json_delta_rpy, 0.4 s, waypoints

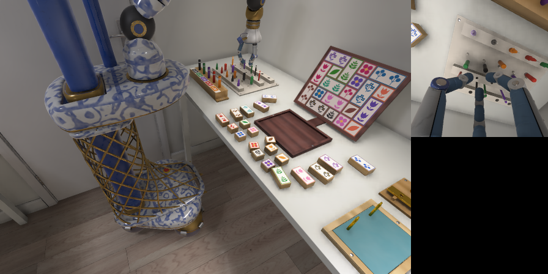R 551 43 916, -1 0 -100, 12 99 0, 27, tips 0 -22 146, 19 11 147, -19 11 147. Base. Camera -57 -796 1312, 31 69 -65, 91 -42 -2

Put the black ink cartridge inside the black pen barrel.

{"arm": {"position": {"x": 64.8, "y": 17.2, "z": -14.4}, "rotation": {"roll": -0.1, "pitch": -0.9, "yaw": 7.6}, "thumb": {"thumb_x": 0.0, "thumb_y": 0.1, "thumb_z": 0.0}, "index": {"index_x": 0.4, "index_y": 0.1, "index_z": 0.1}, "middle": {"middle_x": 0.1, "middle_y": -0.2, "middle_z": 0.0}}}
